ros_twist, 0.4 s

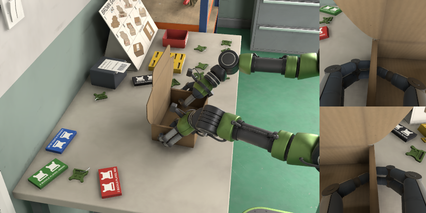R 521 -169 20, 74 -6 -67, -2 -100 7, 6, tips 0 -11 129, 12 12 130, -12 10 130. L 529 53 22, 74 2 -67, -3 -100 -6, 6, tips 0 13 128, 12 -11 130, -12 -9 130. Base. Camera 278 985 868, 21 -77 -60, -97 -26 -1

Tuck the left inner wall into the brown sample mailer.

right_twist: {linear: {x: -0.003, y: 0.000, z: 0.029}, angular: {x: 0.13, y: 0.23, z: -0.03}}
right_gripper: {position: 0.015}
right_thumb: {thumb_x: 0.000, thumb_y: -0.019, thumb_z: 0.003}
right_index: {index_x: 0.000, index_y: 0.018, index_z: 0.003}
right_middle: {middle_x: 0.000, middle_y: 0.018, middle_z: 0.003}
left_twist: {linear: {x: 0.000, y: -0.003, z: 0.026}, angular: {x: -0.10, y: 0.24, z: 0.00}}
left_gripper: {position: 0.015}
left_thumb: {thumb_x: 0.000, thumb_y: 0.017, thumb_z: 0.002}
left_index: {index_x: 0.000, index_y: -0.015, index_z: 0.002}
left_middle: {middle_x: 0.000, middle_y: -0.017, middle_z: 0.003}
cmd_vel: {linear: {x: 0.000, y: 0.000}, angular: {z: 0.000}}
